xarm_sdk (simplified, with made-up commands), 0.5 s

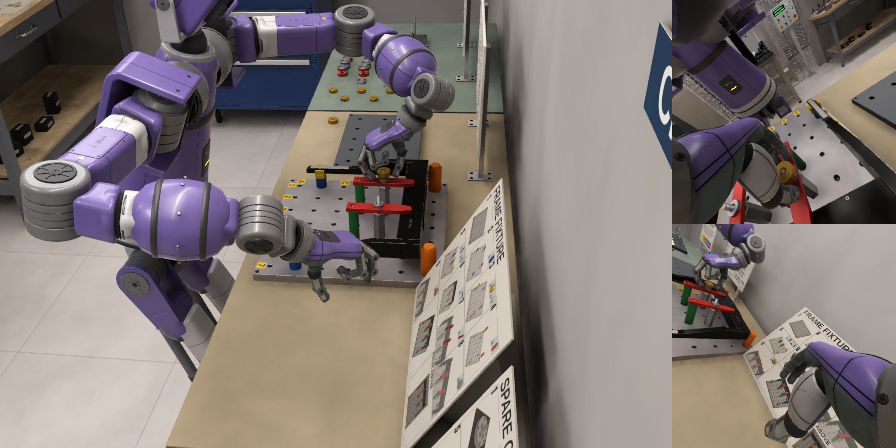R 392 -381 164, 14 10 -98, 80 57 17, 62, tips 15 8 124, 23 85 125, 6 85 126, -10 41 66. L 414 93 107, 0 0 -100, 100 4 0, 35, tips 16 -21 124, 24 -71 125, 6 -71 125, -10 -42 60. Base. Camera 557 -1335 924, -15 82 -55, 99 14 -6
right.set_servo_cartesian([392.3, -380.7, 164.0, 170.0, 0.0, 125.3])
right.set_gripper_position(548)
right.move_thumb(14.9, 8.5, 124.4)
right.move_index(23.3, 85.4, 125.5)
right.move_middle(6.4, 85.3, 125.9)
right.move_ring(-10.2, 40.6, 66.1)
left.set_servo_cartesian([414.1, 92.7, 107.1, -180.0, -0.1, 92.6])
left.set_gripper_position(309)
left.move_thumb(15.7, -21.1, 124.4)
left.move_index(24.4, -70.8, 125.3)
left.move_middle(5.8, -71.3, 125.2)
left.move_ring(-10.1, -41.7, 59.9)
base.move(0.0, 0.0, 0.0)

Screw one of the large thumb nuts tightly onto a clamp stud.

right.set_servo_cartesian([392.4, -380.0, 163.9, 170.0, 0.0, 125.3])
right.set_gripper_position(545)
right.move_thumb(14.9, 8.3, 124.5)
right.move_index(23.4, 85.2, 125.5)
right.move_middle(6.4, 85.1, 125.8)
right.move_ring(-10.2, 40.6, 66.2)
left.set_servo_cartesian([414.2, 93.6, 106.4, -180.1, 0.1, 152.5])
left.move_thumb(14.7, -21.7, 124.4)
left.move_index(23.4, -71.9, 125.3)
left.move_middle(6.0, -71.8, 125.2)
left.move_ring(-10.1, -40.7, 64.9)
base.move(-0.2, 0.0, 0.0)
